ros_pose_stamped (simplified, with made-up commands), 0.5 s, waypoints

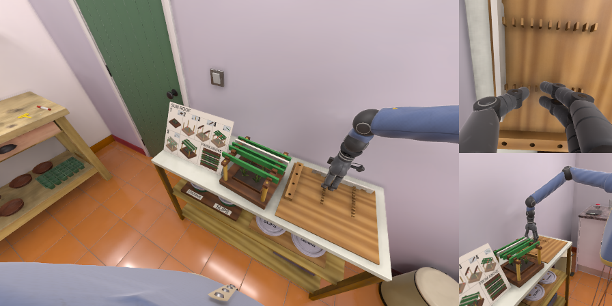R 786 -169 52, 0 0 -100, -100 3 0, 19, tips 0 -23 178, 15 18 178, -15 18 178. Base. Camera 131 32 745, 63 33 -71, 46 -89 -1
pose: {position: {x: 0.7861, y: -0.1689, z: 0.0520}, orientation: {x: -0.697, y: 0.717, z: 0.001, w: 0.001}}
gripper: {position: 0.0187}
thumb: {thumb_x: 0.0000, thumb_y: -0.0234, thumb_z: 0.1783}
index: {index_x: 0.0152, index_y: 0.0176, index_z: 0.1783}
middle: {middle_x: -0.0152, middle_y: 0.0178, middle_z: 0.1783}
base: {forward: 0.0000, left: 0.0000, turn_left: 0.000}

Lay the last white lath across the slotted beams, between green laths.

pose: {position: {x: 0.8480, y: -0.2242, z: 0.0748}, orientation: {x: -0.696, y: 0.718, z: -0.008, w: 0.011}}
gripper: {position: 0.0150}
thumb: {thumb_x: 0.0000, thumb_y: -0.0194, thumb_z: 0.1769}
index: {index_x: 0.0152, index_y: 0.0180, index_z: 0.1784}
middle: {middle_x: -0.0152, middle_y: 0.0176, middle_z: 0.1781}
